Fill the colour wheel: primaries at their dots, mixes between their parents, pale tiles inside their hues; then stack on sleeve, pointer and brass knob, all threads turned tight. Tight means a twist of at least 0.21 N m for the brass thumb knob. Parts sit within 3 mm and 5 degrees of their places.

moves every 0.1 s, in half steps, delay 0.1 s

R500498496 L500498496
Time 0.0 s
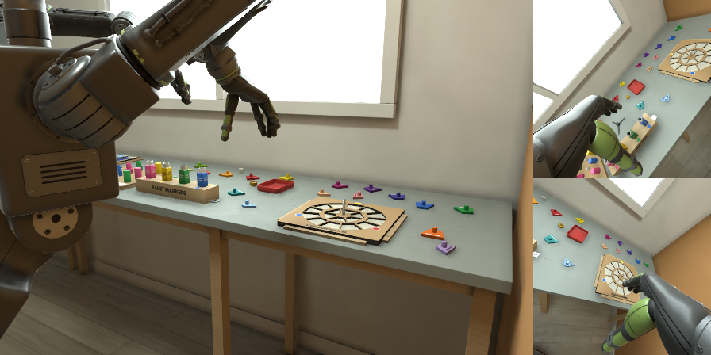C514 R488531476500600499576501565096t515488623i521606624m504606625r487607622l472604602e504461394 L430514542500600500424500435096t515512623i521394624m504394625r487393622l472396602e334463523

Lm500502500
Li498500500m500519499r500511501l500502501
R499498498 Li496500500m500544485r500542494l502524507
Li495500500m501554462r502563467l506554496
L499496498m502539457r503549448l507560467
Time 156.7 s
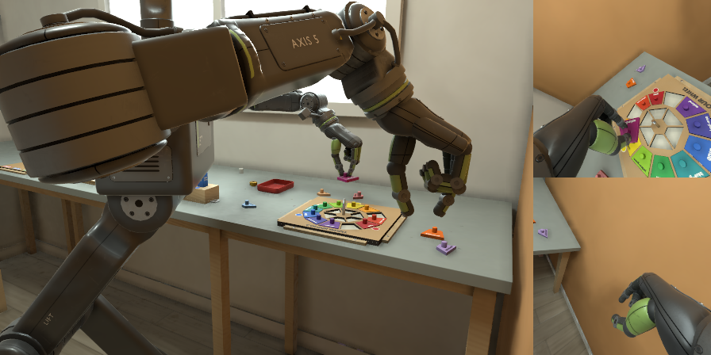C514 R548540368500600499600500499013t515527624i515567625m507544574r490540566l478539560e470505315 L556564521504600496418506558001t515466624i516444626m506455563r490458556l478458551e471515579

L489502388497568499500e578544467
L489506399497560499500e571538467
L490526417497550499500e561536466
L494546439497538499500
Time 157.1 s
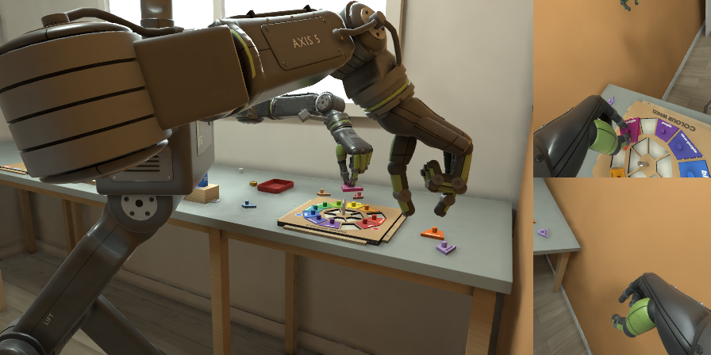C514 R548540368500600500600500499013t515527624i515567625m507544574r490540566l478539560e470505315 L554565498502600493455507589001t515466624i516444626m506455563r490458556l478458551e486523573

L495562461497524499500
L497566479500514500500
L498558492500506500500
L498542497
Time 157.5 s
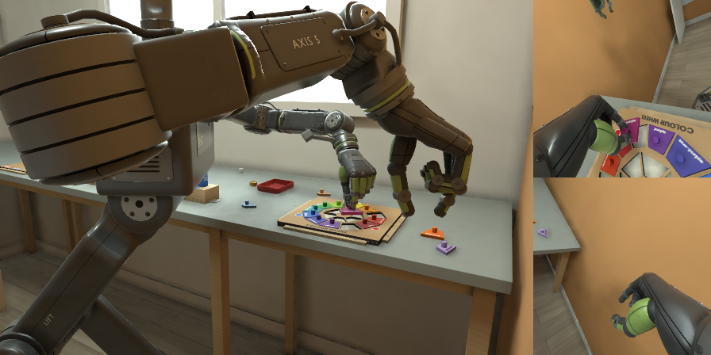C514 R548540368500600500600500499013t515527624i515567625m507544574r490540566l478539560e470505315 L554578490500600492471507595001t515466624i516444626m506455563r490458556l478458551e493530568

L498526501
L498510501
L498502501
hold
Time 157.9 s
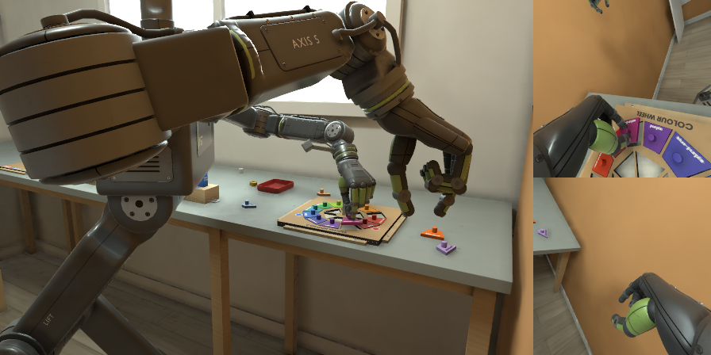C514 R548540368500600500600500499013t515527624i515567625m507544574r490540566l478539560e470505315 L554584490500600492470508595001t515466624i516444626m506455563r490458556l478458551e493533567

hold
hold
Lt502491498m500500499r500499499
L497498502
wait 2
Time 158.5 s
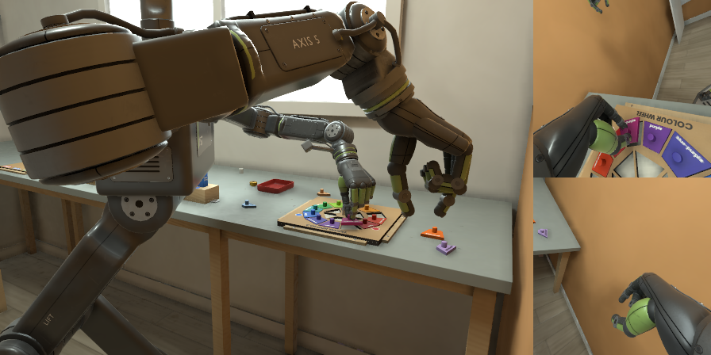C514 R548540368500600500600500499013t515527624i515567625m507544574r490540566l478539560e470505315 L554584490500600492470508595002t515466625i516444626m506455563r490457556l478458551e493533567

hold
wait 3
L499504503497500499500
L499510503
L498510504
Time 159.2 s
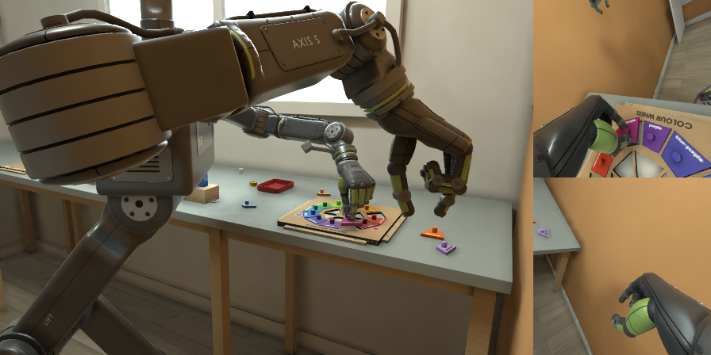C514 R548540368500600500600500499013t515527624i515567625m507544574r490540566l478539560e470505315 L554585490501600491470509595002t516466625i516444626m506455563r490457556l478458551e493533567

L498508501
L498506504
L499502505
L499500503506500499500
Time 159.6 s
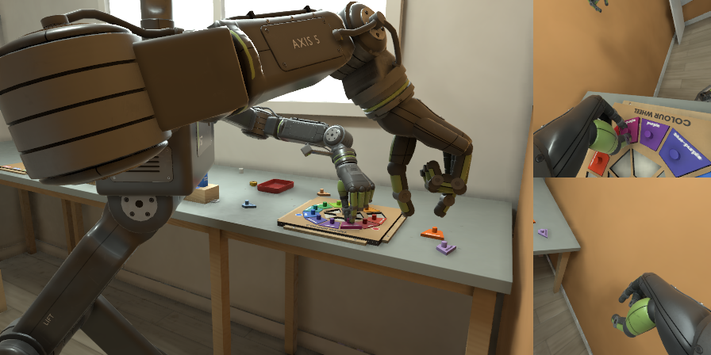C514 R548540368500600500600500499013t515527624i515567625m507544574r490540566l478539560e470505315 L553587491501600491470509595002t516466625i516444626m506455563r490457556l478458551e492534567

L499502498513500499500
L498504497512500500500
L498504497507500500500
L499502498504500500500
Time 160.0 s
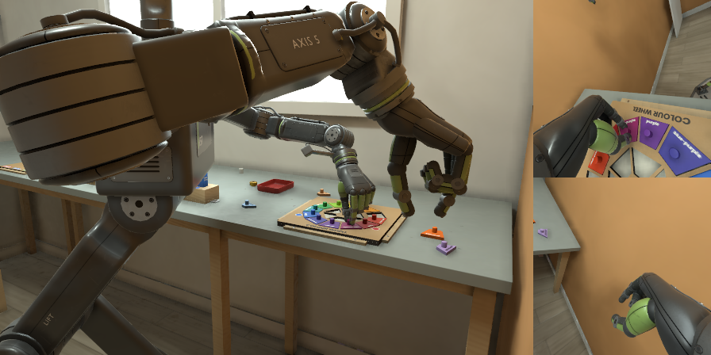C514 R548540368500600500600500499013t515527624i515567625m507544574r490540566l478539560e470505315 L554587490501600498470502595001t516466625i516444626m506455563r490457556l478458551e494534566

hold
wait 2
Lt501495499i501505499
L498498501500498500500t500499500i500499500
Lt500502500i500498500
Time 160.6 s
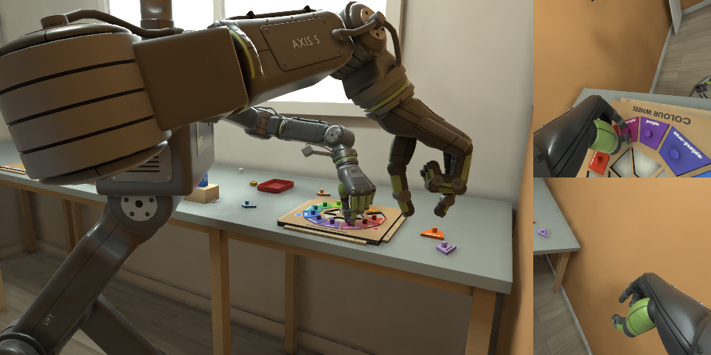C514 R548540368500600500600500499013t515527624i515567625m507544574r490540566l478539560e470505315 L554588490501600499470501595002t516466625i516444626m506455563r490457556l478458551e495534566

L498496501t500504500i499496500
L506474499t500507499i499492499m500500502r500501502l500501501
L520450498500498500500t500504499m500503504r500503503l501502505
L549444492500490500500t499500500i500496500m500500505r500501505l500501503
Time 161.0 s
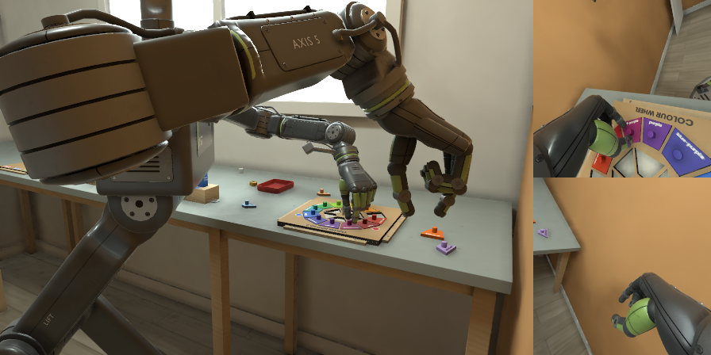C514 R548540368500600500600500499013t515527624i515567625m507544574r490540566l478539560e470505315 L555584490501600500469501595010t515472624i515438626m506455564r490458557l478459552e495533566

L581450487500484500500t500501500i500497500m500500504r500501503l501502503
L606470483500480500500t500501500m500498505r500500502l501502503e565494449
L621486481500476500500m500500506r500500502
L621496481500476500500r500500502
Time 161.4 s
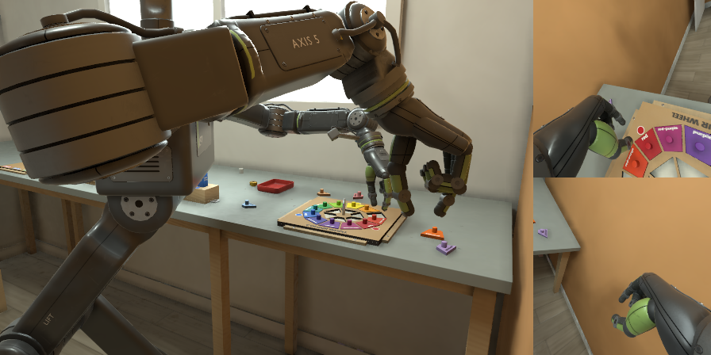C514 R548540368500600499600500499013t515527624i515567625m507544574r490540566l478539560e470505315 L574576487500600499458501591013t515473624i515433625m506456570r490459561l479461557e505532559

L614498483500476500500m500501503r500500502l500500502
L597500486501480497500r500500502
L577504489501484497500r500500502
L554518493501488497500r500500502l500499501
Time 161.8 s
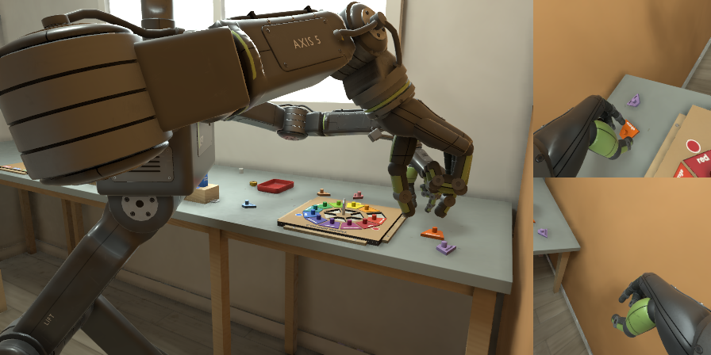C514 R548540368500600500600500499013t515527624i515567625m507544574r490540566l478539560e470505315 L597576483499600499444500583013t515473624i515433625m506457574r490459564l478462559e519531543

L536530497501492497500
L519528500
L505516501500498500500
hold
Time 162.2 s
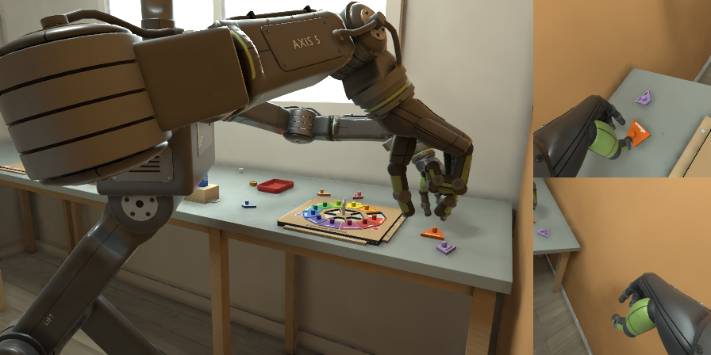C514 R548540368500600500600500499013t515527624i515567625m507544574r490540566l478539560e469505315 L604581483500600500440500580013t515473624i515433625m506457574r490459566l478461560e523532535

hold
hold
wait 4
L499510503501500497500
L501522502
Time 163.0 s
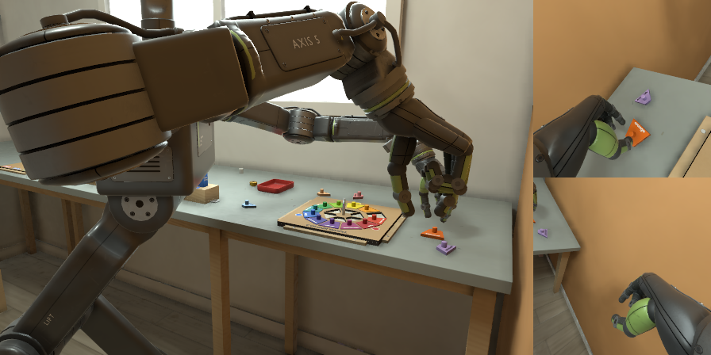C514 R548540368500600500600500499013t515527624i515567625m507544574r490540566l478539560e469505315 L604582483499600500440500580013t515473624i515433625m506457574r490459566l478461560e523533534

L501530502
L501526502t500496500i500505500
L499520503
L498512501t500496500i500505500
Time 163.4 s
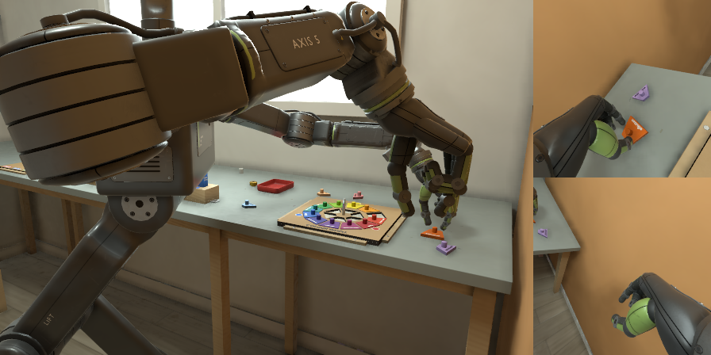C514 R548540368500600500600500499013t515527624i515567625m507544574r490540566l478539560e469505315 L605588483500600500440500580012t515472624i515434626m506457574r490459566l478461560e523535533

Lt500497500i501505500
Lt500497500i501505500
Lt500497500i501506500
Lt499496500i500506500
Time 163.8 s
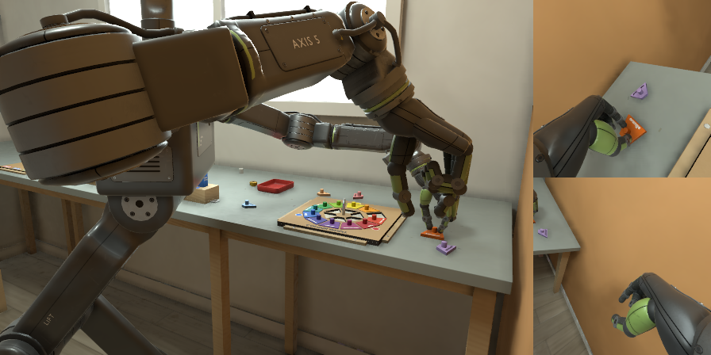C514 R548540368500600500600500499013t515527624i515567625m507544574r490540566l478539560e469505315 L605590483501600500440500580004t515467624i516441626m506457574r490459566l478461560e523536532

L497500502t499500500i500502499
L497500502t501496499i501505498m500500499l501500499e501494502
Lt501491497i501509496m500500497r500500497l501500497
hold
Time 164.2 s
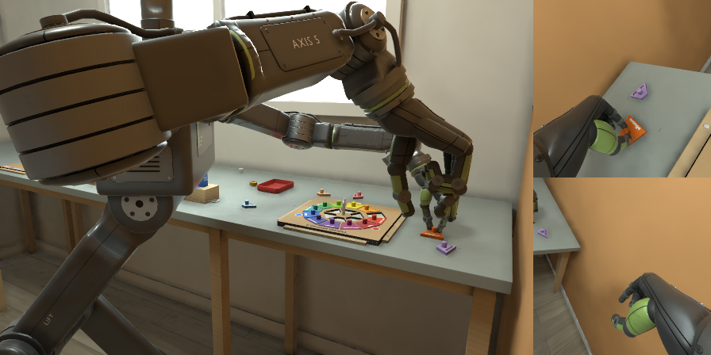C514 R548540368500600500600500499013t515527624i515567625m507544574r490540566l478539560e469505315 L605590483501600500440500580002t515467624i516443626m506457574r490459566l478461559e523536533

L497494502500498500500m500500497r500500497l501500497
L495474503500494500500m500500497r500500497l501500498
L492450507498488501500t501494499i501506499m500500497l500500498
L484440516498470501500t501496499i501504499m500500497r500500497l500499498
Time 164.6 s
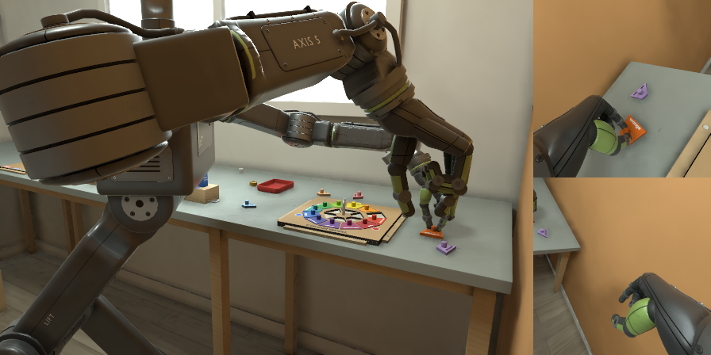C514 R548540368500600500600500499013t515527624i515567625m507544574r490540566l478539560e470505315 L604588483501600500438500579001t515466624i516444625m506457570r490459562l479461556e523535534

L475444524498454501500r500499498
L467466531497440499500r500499500l500499500
L462488534496428500500t500494498i500505498
L460498535497424502500i500506498r500499500
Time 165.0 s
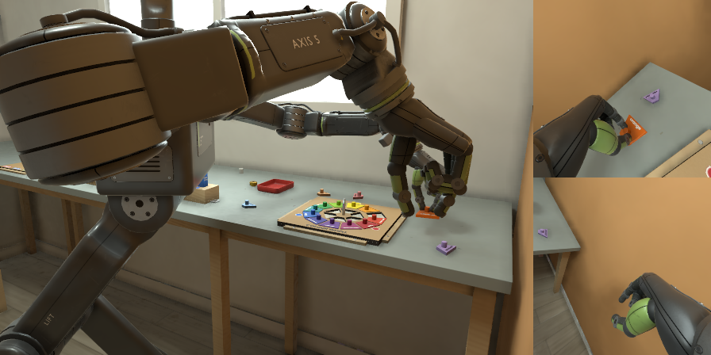C514 R548540368500600500600500499013t515527624i515567625m507544574r490540566l478539560e469505315 L600577488501600499417501555002t515466624i516443626m507456567r490459559l479460554e517531545

L463498536497424502500t501493498i501507498m500499499r500499499l500500499
L463498536496424500500t501492498i501508498m500499498r500499498
L463498536497424499500t501491497i501509497m500499498r499499498l500499498
L463498536497426499500t501491498m500500497r499499498e497504502
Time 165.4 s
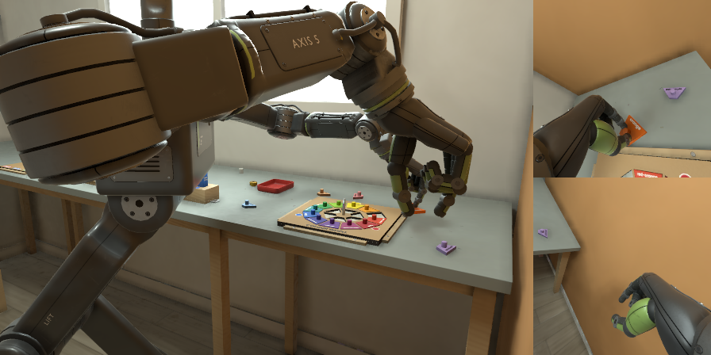C514 R548540368500600500600500499013t515527624i515567625m507544574r490540566l478539560e470505315 L592577495502600497400502502002t515466624i516444626m507456566r490458559l478459553e512532552

L463500536497424499500m500500498r500500498l500499498
L463498536499424498500i501508497r500500498
L462500534499424498500
L463500531499428498500
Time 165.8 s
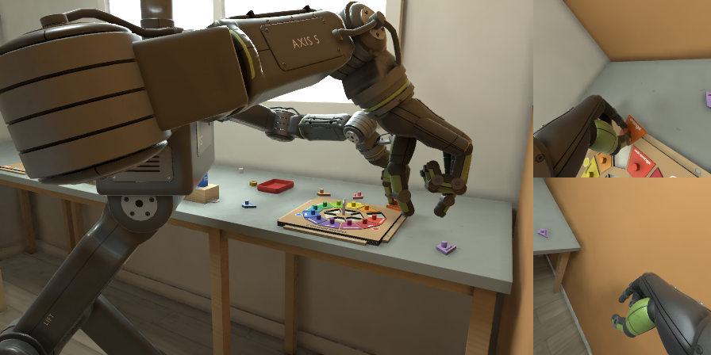C514 R548540368500600500600500499013t515527624i515567625m507544574r490540566l478539560e470505315 L584577503506600497414503449001t515466624i516444625m507455564r490457556l478458551e511534552

L465500530500432500500
L469502526498442501500e511510479
L476506522500454500500
L483520515500468500500t501493498i501507498m500500499
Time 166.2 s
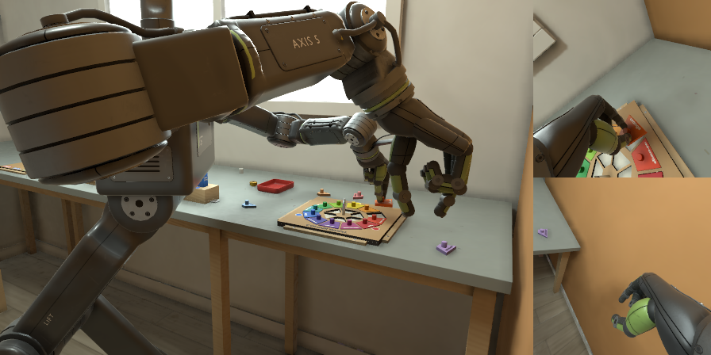C514 R548540368500600500600500499013t515527624i515567625m507544574r490540566l478539560e470505315 L577577509509600499449504414001t515466624i516444625m507455564r490457556l478458551e512538548

L489532509501478502500t501495499i501504499m500500501r500500501l501501501
L492526507501488502500t501496499m500500502r500501502l501501502
L497514502m500501503r500501503l501501503
L498506501m500501503r500501503
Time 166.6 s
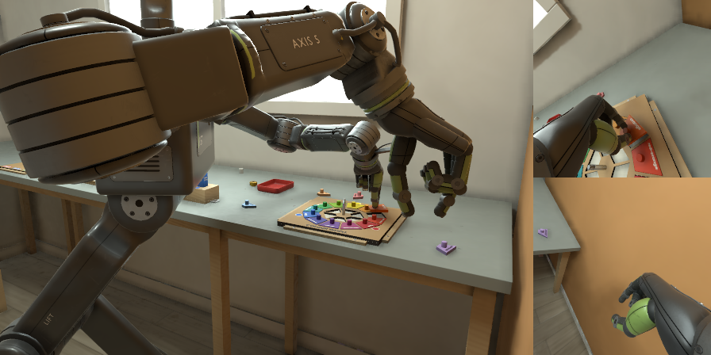C514 R548540368500600500600500499013t515527624i515567625m507544574r490540566l478539560e470505315 L574583512508600502465504406002t515466624i516443626m507455564r490458557l478459552e513541546

hold
hold
hold
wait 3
L497502502498496497500
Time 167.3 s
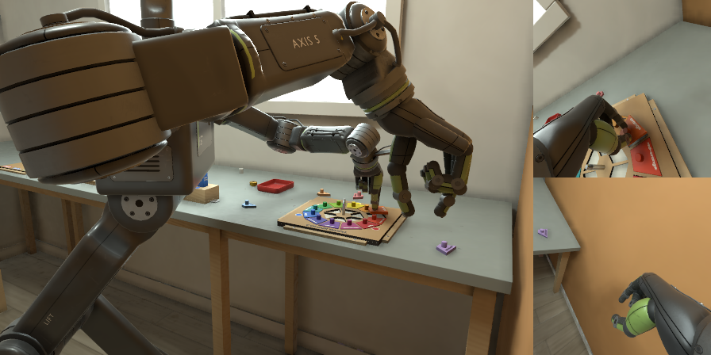C514 R548540368500600500600500499013t515527624i515567625m507544574r490540566l478539560e470505315 L575584512508600502465504406001t515466624i516443626m507456567r490459560l479459554e512541545

L494508501499494494500
L495510503
L497508502
L494504501
